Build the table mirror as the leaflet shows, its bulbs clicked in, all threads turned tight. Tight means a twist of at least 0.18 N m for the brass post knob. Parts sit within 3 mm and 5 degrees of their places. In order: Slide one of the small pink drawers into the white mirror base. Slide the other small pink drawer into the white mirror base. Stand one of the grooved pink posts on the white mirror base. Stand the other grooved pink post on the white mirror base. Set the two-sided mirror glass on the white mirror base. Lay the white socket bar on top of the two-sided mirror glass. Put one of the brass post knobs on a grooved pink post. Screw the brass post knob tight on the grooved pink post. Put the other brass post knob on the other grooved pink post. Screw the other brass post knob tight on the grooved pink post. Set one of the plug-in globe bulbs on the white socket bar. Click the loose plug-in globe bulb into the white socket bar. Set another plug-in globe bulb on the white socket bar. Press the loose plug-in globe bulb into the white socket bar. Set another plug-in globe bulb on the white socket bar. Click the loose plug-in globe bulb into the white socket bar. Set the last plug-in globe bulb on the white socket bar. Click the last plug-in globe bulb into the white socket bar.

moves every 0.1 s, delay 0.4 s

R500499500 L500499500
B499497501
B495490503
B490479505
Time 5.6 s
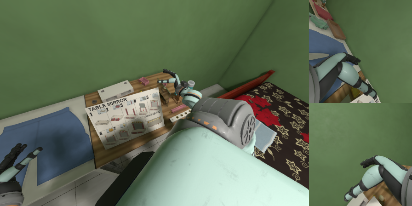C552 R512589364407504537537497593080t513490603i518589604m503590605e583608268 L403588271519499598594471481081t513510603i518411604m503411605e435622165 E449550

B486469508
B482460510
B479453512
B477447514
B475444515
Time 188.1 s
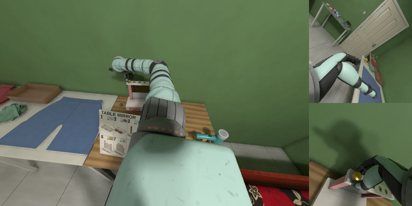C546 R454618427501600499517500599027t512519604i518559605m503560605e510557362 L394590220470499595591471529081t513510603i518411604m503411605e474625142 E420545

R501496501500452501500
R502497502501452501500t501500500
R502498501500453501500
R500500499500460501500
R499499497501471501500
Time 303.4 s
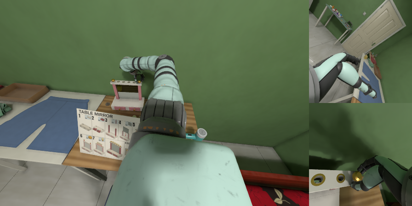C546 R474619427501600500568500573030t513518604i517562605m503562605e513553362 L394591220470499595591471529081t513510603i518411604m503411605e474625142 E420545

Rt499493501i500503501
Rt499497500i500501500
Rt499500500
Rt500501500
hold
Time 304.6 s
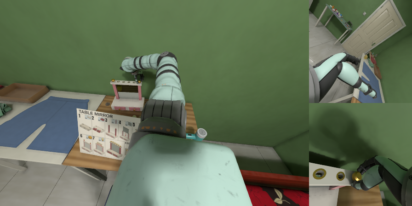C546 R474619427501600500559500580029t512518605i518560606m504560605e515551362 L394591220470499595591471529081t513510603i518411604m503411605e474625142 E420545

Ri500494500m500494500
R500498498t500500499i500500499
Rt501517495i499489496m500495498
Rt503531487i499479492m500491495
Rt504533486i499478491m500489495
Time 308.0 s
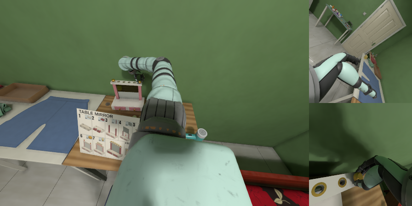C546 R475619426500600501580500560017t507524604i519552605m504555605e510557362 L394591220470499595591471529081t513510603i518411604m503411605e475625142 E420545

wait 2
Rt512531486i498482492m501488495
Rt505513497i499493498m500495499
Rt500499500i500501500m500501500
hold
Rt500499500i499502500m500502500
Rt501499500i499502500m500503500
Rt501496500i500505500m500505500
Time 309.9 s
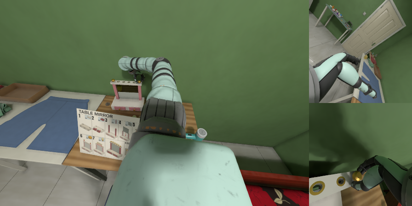C546 R474618426500600500580500560031t512517604i518561605m504561605e510556362 L394591220470499595591471529081t513510603i518411604m503411605e474625142 E420545

R515528469492495492500
R515533467491494491500
R515534467491494491500
R515534467492495492500
R516534466492495492500
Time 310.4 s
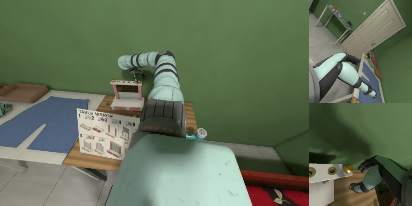C546 R479618417509599493576498564044t513511604i518567605m504568605e514549362 L394591220470499595591471529081t513510603i518411604m503411605e474625143 E420545

R516533466491494492500
R515534467491494492500
R515534467492495491500
R514533467492495491500
R513530471493495493500e504528495
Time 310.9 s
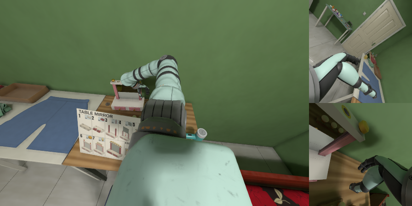C546 R487636400525595480569497572044t513511604i518567605m504568605e516555362 L394591220470499595591471529081t513510603i518411604m503411605e474625142 E420545

R511525475494496494500
R508517482495497496500
R505509489497498498500
R502503495
hold
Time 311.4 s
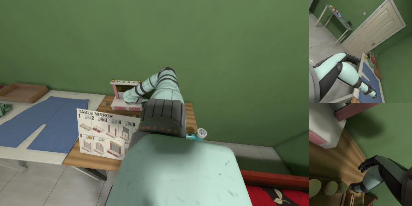C546 R495656380543585469560499580044t513511604i518567605m504568605e518572360 L394591220470499595591471529081t513510603i518411604m503411605e474625143 E420545

hold
hold
hold
hold
hold
hold
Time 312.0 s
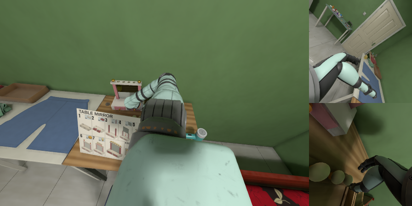C546 R497660377546582466558501581044t513511604i518567605m504568605e518574359 L394591220470499595591471529081t513510603i518411604m503411605e474625143 E420545

R505507496500500499500
R510516493500501499500
R511517492
R509514493
R508512494
R507509494
R504504496
hold
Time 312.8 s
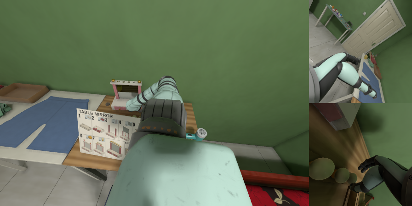C546 R500667374546582466559500581044t513511604i518567605m504568605e519579357 L394591220470499595591471529081t513510603i518411604m503411605e474625143 E420545

hold
Rt500504500i500497500m500497500
Rt500506500i500495500m500495500
Rm500495500
Rt500505500i500495500m500495500
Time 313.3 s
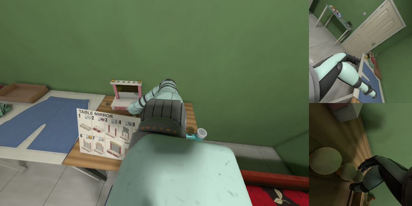C546 R503671372546582466559500581044t513511604i518567605m504568605e519581357 L394591220470499595591471529081t513510603i518411604m503411605e474625143 E420545

Rt500504500i500495500m500495500
Rt500504500i500495500m500495500
Rt500504500i500495500m500495500
Rt500499500i499500500m500495500
Rt500501500i500499500m500499500
Rt500507499i500496499m500499499
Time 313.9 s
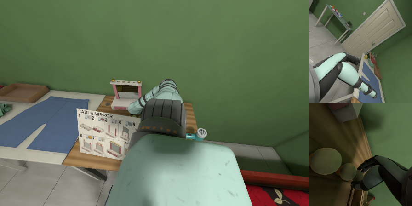C546 R503671372546582466559500581029t513518604i518560605m504560605e519581357 L394591220470499595591471529081t513510603i518411604m503411605e474625143 E420545

Rt501512498i500493499m500498499
hold
Ri499493499m500496499
Rt501510498i499492498
hold
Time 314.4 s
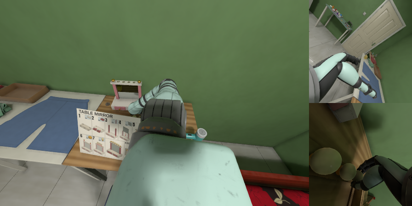C546 R503670373546582466559500581027t513518605i518558605m504557605e519581357 L394591220470499595591471529081t513510603i518411604m503411605e474625143 E420545

Rt501511498
hold
R500497499t501512497
R500488499
R500477500t501513497i500492498m500496499
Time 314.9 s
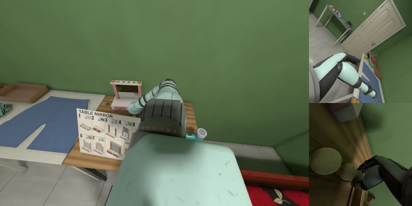C546 R503671373546582466559500581025t513519605i518558606m503557605e519581357 L394591220470499595591471529081t513510603i518411604m503411605e474625143 E420545

R498468502500499499500
R495463506500498499500t501514497i500491498
R489459514500495500500
R484456521500493500500e496471505
R481454523500493500500i499490497m501495498
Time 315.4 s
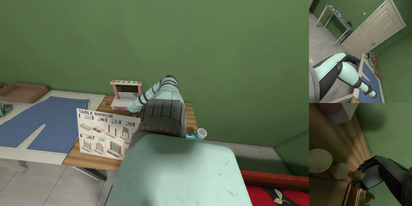C546 R502662373547582467558500581025t513519604i518558606m503557605e520573359 L394591220470499595591471529081t513510603i518411604m503411605e474625143 E420545

R481454523500493500500
R481455524500492499500
R480456526500491499500
R479458527500491500500
R477460529500491500500
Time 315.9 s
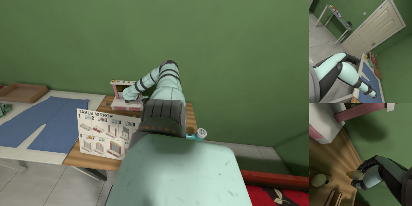C546 R494639384550582473548500588025t513519605i518557605m504557605e517555362 L394591220470499595591471529081t513510603i518411604m503411605e474625143 E420545

R476464531500490500500
R474468534500489500500
R473473536501488500500
R471477537501487500500
R471480537501487500500
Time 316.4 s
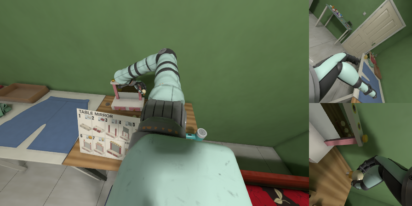C546 R482617401554582481532500595025t513519605i518557605m504556605e513547362 L394591220470499595591471529081t513510603i518411604m503411605e474625143 E420545

R473484534501488500500
R479497525501491501500
R487510515501494501500
R495514506501496500500
R500512501
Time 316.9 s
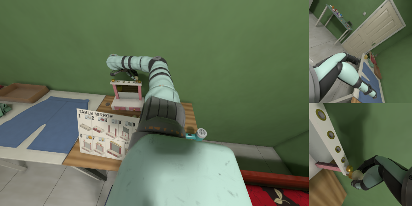C546 R467605423557582493510501599025t513519605i518557605m504556605e502559363 L394591220470499595591471529081t513510603i518411604m503411605e474625142 E420545

R501506499
hold
R501499498501500500500
hold
hold
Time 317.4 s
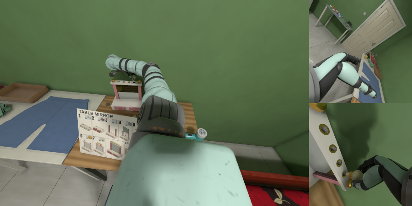C546 R463610427557582497505501600025t513519605i518557605m504556605e498564362 L394591220470499595591471529081t513510603i518411604m503411605e474625142 E420545

hold
R501499498498500499500
R501501498497500497500
R500503498
R500503499
R501502499500500500500
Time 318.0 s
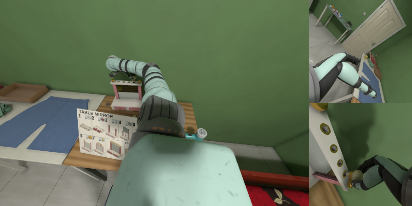C546 R463611427558582497505500600025t513519605i518557605m504556605e497564362 L394591220470499595591471529081t513510603i518411604m503411605e474625142 E420545

R501502499
R501503499
R501503498
R501503498
R501502499
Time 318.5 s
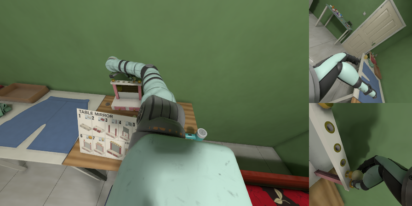C546 R463613427560580495505503600025t513519605i518557605m504556605e496566362 L394591220470499595591471529081t513510603i518411604m503411605e474625142 E420545

R501501499
hold
hold
hold
Rt501508498i500496499m500498499
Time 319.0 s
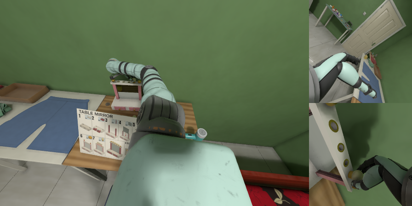C546 R463616427560580495505503600025t513519605i518557605m504556605e495567361 L394591220470499595591471529081t513510603i518411604m503411605e474625142 E420545

Rt501500500i500500501m500499500
Rt500499500i500501500m500501500
Rt500499500i500502500m500502500
Rt500498500i500502499m500503500
Rt500497500i500503500m500503500
Rt500497500i500503500m500503500
Rt500499500i500503500m500503500
hold
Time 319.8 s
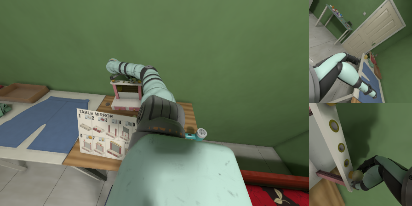C546 R463616427560580495505503600028t513517605i518558605m504558605e495567362 L394591220470499595591471529081t513510603i518411604m503411605e474625143 E420545

hold
Rt500501500m500501500
hold
R500497499
R501495499
R501493498
R501490498
R501489499
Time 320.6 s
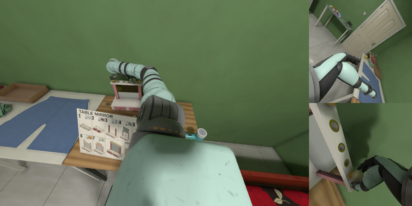C546 R463616427560580495505503600035t513515605i518563605m504563605e495567361 L394591220470499595591471529081t513510603i518411604m503411605e474625142 E420545

R501490499
R501493499
hold
hold
hold
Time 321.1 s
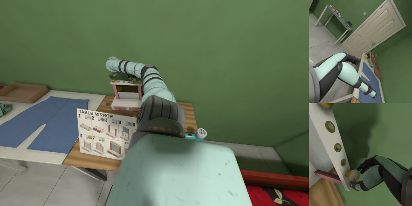C546 R463612427560580495505503600035t513515605i518563605m504563605e496565362 L394591220470499595591471529081t513510603i518411604m503411605e474625142 E420545

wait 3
R501498498
hold
hold
R501497499t500503500i500498500m500498500
R501496499t500506500i500492500m500492500
R501496499i500491500m500490500
R502496500t500505500i500496500m500495500
R502496500t500505500i500496500m500496500
R501496499t500502500i499500500m499500500
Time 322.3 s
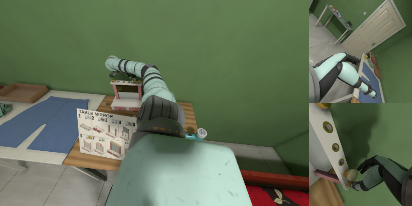C546 R463611427560580495505503600032t513517605i518562605m504562605e496565362 L394591220470499595591471529081t513510603i518411604m503411605e474625142 E420545

Rt501509497i499493498m500496499
R501500499t500502500i500499500m500499500
R501503499t500509498i500495499m501497499
R501504499t501511497i500494498m500497499
R501504498t501507498i500496499m500498499
